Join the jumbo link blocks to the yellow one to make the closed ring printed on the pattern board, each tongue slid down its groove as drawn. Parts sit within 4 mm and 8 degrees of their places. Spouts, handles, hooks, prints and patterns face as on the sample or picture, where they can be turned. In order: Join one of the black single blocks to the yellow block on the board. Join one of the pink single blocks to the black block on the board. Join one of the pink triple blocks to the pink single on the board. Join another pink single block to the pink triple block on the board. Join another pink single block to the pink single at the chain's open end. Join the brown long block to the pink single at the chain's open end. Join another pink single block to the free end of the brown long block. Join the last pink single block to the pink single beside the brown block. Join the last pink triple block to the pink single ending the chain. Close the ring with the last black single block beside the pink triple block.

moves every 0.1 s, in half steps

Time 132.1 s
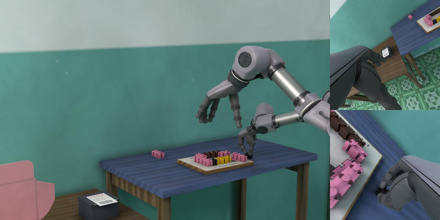C510 R591643788509599510447496585023t515528623i521557622m505574625r488542558l472539552e663574716 L543576621498600499572501431096t515512623i526395624m505394625r484394622l460398603e618571566

R501430504484542516500t500492502i501516504m500504500r500498507l500499505
R502440502486540514500t500497501i501510502m500500501r500499506l500499505
R502462500491528509500m500497500r500500504l500499504
R500482500495514505500i500502500m500497500l500499503
Ri500501500m500497500
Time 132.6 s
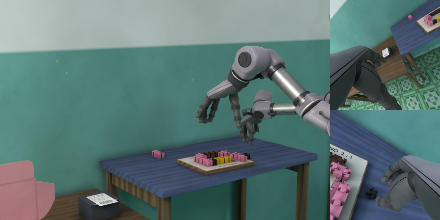C510 R591632789500600500472500596035t515522624i523571625m505574625r489540565l473538559e664575716 L543576621498600499572501431096t515512623i526395624m505394625r484394622l460398603e618571566

Rr500500501
Rm500498500
B501500500
B509501500
B524502500
B539503500
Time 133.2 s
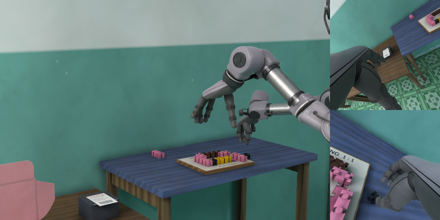C510 R586632791500600500471500596034t515522624i523571625m505571626r489540566l473537559e660575718 L538576623498600499572501431096t515512623i526395624m505394625r484394622l460398603e614571567

B549503500
B552504500
B549504500
R500500498 B539503500
B523501500
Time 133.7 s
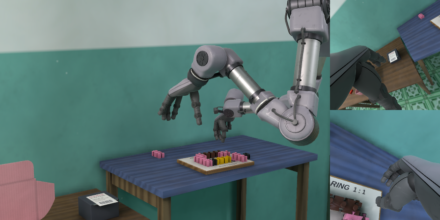C510 R561631800500600500471500596034t515522624i523571625m505571626r489540566l473537559e636575727 L513576632497600499572501431096t515512623i526395624m505394625r484394622l460398603e590571577

hold
hold
hold
hold
hold
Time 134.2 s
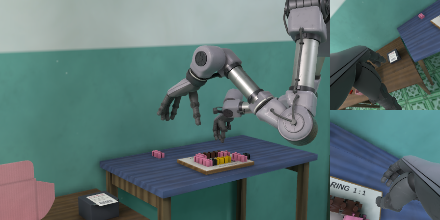C510 R562632800500600500471500596034t515522624i523571625m505571626r489540566l473537559e635575728 L514576632498600499572501431096t515512623i526395624m505394625r484394622l460398603e589571577

hold
R505500493500508500500
R510500483500520500500
R518502470500538500500
R523502463500552500500
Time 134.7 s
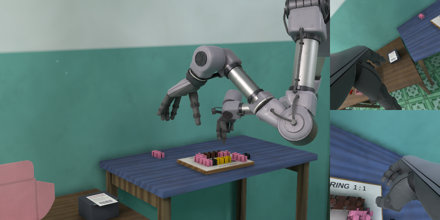C510 R565632795500600500492500600034t515522624i523571625m505571626r489540566l473537559e634575724 L514576632498600499572501431096t515512623i526395624m505394625r484394622l460398603e589571577

R524504459500560500500
R526504459500564498500
R523502463500566498500
R523502463500566500500
R524504461498566500500
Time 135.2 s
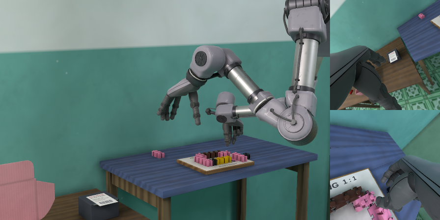C510 R572633784499600500550500586034t515522624i523571625m505571626r489540566l473537559e627575717 L514576632498600499572501431096t515512623i526395624m505394625r484394622l460398603e589571577

R526506461498564498500
R521510465500558498500
R521516469500552498500
R513516480498536500500
R508514489498522500500
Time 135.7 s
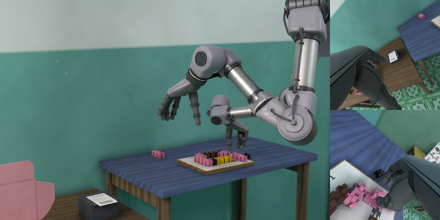C510 R576636777500600500583500556034t515522624i523571625m505571626r489540566l473537559e621573716 L514576632498600499572501431096t515512623i526395624m505394625r484394622l460398603e589571577

hold
R500502500500502500500
hold
hold
R500512500
R500524498
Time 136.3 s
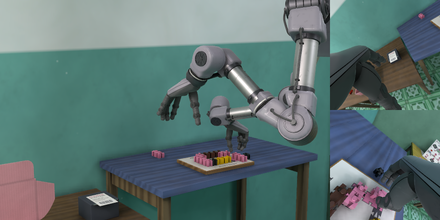C510 R577637776500600500584500554034t515522624i523571625m505571626r489540566l473537559e620573717 L514576632498600499572501431096t515512623i526395624m505394625r484394622l460398603e589571577

R500528498
R500526500500502500500t500501500i500499500m500498500
R500518500t500505500i500496500m500494500
R500510500i500496500
R500504500t500504500i500495500m500494500
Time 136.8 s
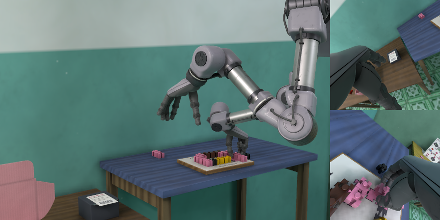C510 R577643776500600500585500553027t515526624i522568625m505567626r489540566l473537559e619572718 L514576632498600499572501431096t515512623i526395624m505394625r484394622l460398603e589571577

Rt500504500i500495500m500494500
Rt500504500i500495500m500494500
Rt500499500i500495500m500500499
Rt501509498i500497499m500495498
Rt502523493i499491497m500489495r500500497l500500498
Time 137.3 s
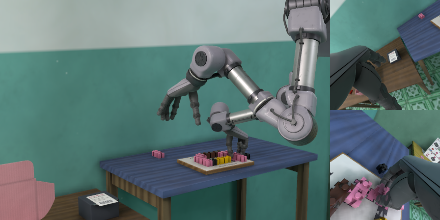C510 R577644776500600500585500553022t515526625i522563626m505563625r489540566l473537559e619572718 L514576632498600499572501431096t515512623i526395624m505394625r484394622l460398603e589571577

R500498500t504535485i499486494m500483492
R500482500t504536484i499483493m500482491r500500497l500500497
R498466500i499482493m500481491r500500497
R489462505l500500498
R481468507500502500500r500500497l500500498
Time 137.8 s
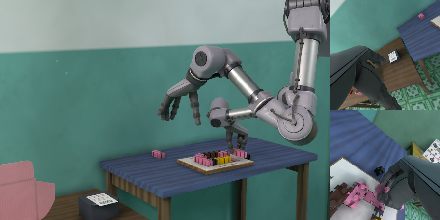C510 R576638777500600500585500553018t515530624i522563625m505562625r489540561l473537556e619572717 L514576632498600499572501431096t515512623i526395624m505394625r484394622l460398603e589571577

R472482510500504500500r500500497l500500498
R470496510
R481502505r500501497l500501498
hold
R500500500
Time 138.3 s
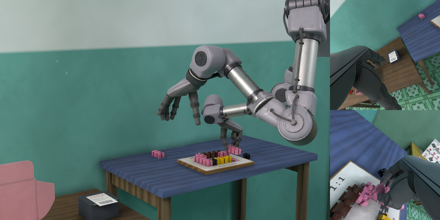C510 R571636778500600500586500551018t515530624i522563625m505563625r488541557l473538553e614570720 L514576632498600499572501431096t515512623i526395624m505394625r484394622l460398603e589571577

Rr500501499l500501499
hold
hold
R498504500498500498500r500501500l500501499
R498508502495498493500
R498510502495496491500
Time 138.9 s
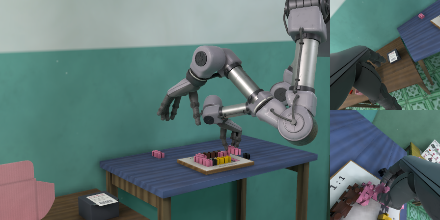C510 R570636779502600498585499552018t515530624i522563625m505563625r488543556l472540551e612569721 L514576632498600499572501431096t515512623i526395624m505394625r484394622l460398603e589571577

R500510500
R500510498
R500508500
R500508500
R500508500
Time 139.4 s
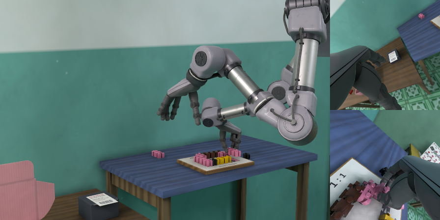C510 R570639779504600498585498553018t515530624i522563625m505563625r488543556l472540551e611568722 L514576632498600499572501431096t515512623i526395624m505394625r484394622l460398603e589571577

R500508500498500500500
R500510500
R500512500
R500514498500500500500
R500516498502500500500
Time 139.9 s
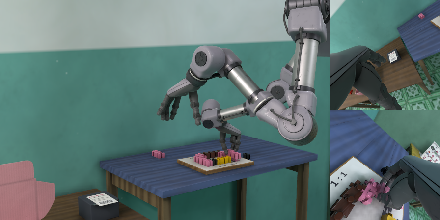C510 R570641779504600497585498553018t514530624i522563625m505563626r488543556l472540551e610568722 L514576632498600499572501431096t515512623i526395624m505394625r484394622l460398603e589571577

R503518496
R503518496
R503516496500500500500
R503514496
R503512496500500500500
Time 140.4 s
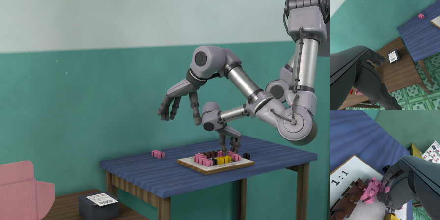C510 R570643779504600499585497553018t514530624i522563625m505563626r488543556l472540551e609567722 L514576632498600499572501431096t515512623i526395624m505394625r484394622l460398603e589571577

hold
hold
hold
R500504498500498500500
R500502502500496500500
R499502504500494500500
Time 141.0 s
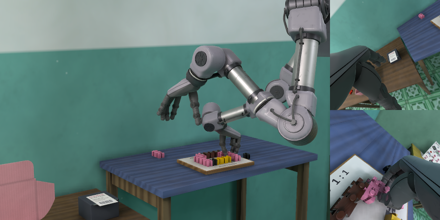C510 R570644779504600499584497554018t514530624i522563625m505563626r488543556l472540551e609567722 L514576632498600499572501431096t515512623i526395624m505394625r484394622l460398603e589571577

R499502506500494500500
hold
R500502500
Rt506534485m500480490
hold
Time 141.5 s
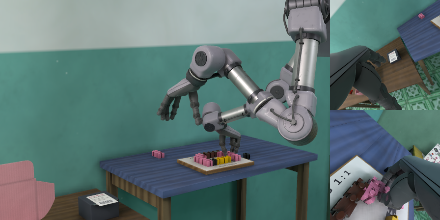C510 R570643780504600499583497556018t514530624i522563625m505563626r488543556l472540551e610567722 L514576632498600499572501431096t515512623i526395624m505394625r484394622l460398603e589571577

hold
R500506500
R500512500
hold
hold
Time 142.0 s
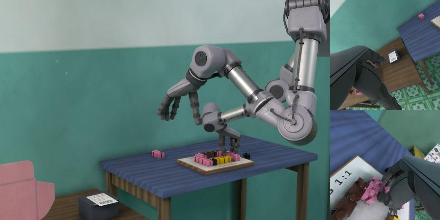C510 R569644780504600499583497556018t515530624i522563625m505562625r488543556l472540551e609567723 L514576632498600499572501431096t515512623i526395624m505394625r484394622l460398603e589571577

hold
R503508496t503518494i499491497m500490496
R503506496t500501500i500499500m500499500
R503504496t500499500i500501500m500501500
hold
R500500498i500501500m500501500
R500492500t500500499i500501500
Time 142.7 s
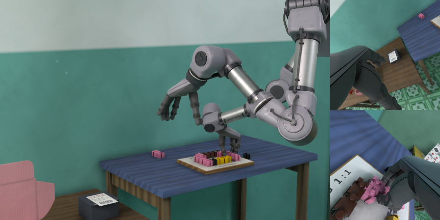C510 R570644780504600499583497556023t515527624i522565625m505565626r488543556l472540551e609567723 L514576632498600499572501431096t515512623i526395624m505394625r484394622l460398603e589571577

R500474500t500496500i500505500m500505500
R500456500t500493500i501508500m500509499r500498504l500499504
R500452500t500495500i501506500m500506499r500497506
R500460500t500498500i500502500r500497507l500499505
R500476500r500499506l500499504
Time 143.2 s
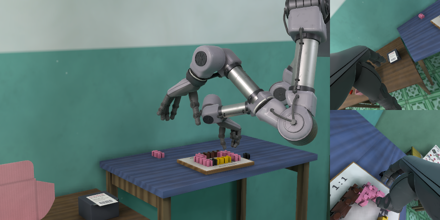C510 R570634780504600499583498556036t515521624i523572625m505572625r489540562l473539555e613569721 L514576632498600499572501431096t515512623i526395624m505394625r484394622l460398603e588571577

Rl500499504
hold
hold
B500500501
B504502510
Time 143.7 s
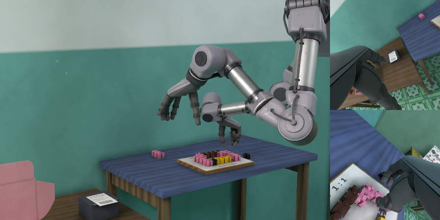C510 R569633780504600499582497557035t515522624i523572625m505572625r489540565l473538559e613569721 L514576632498600499572501431096t515512623i526395624m505394625r484394622l460398603e589571577

B512507527
B521511544
B526514557
B527515560
B526515557
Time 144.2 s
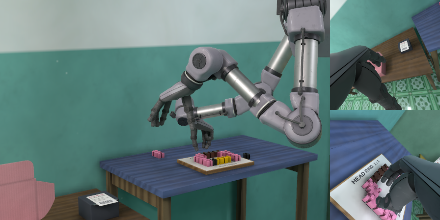C510 R533633764504600500571497571035t515522624i523572625m505572625r489540566l473538559e590569715 L507576609498600499584501445096t515512623i526395624m505394625r484394622l460398603e590571570

B521512546
B513507530
B505503512
hold
hold
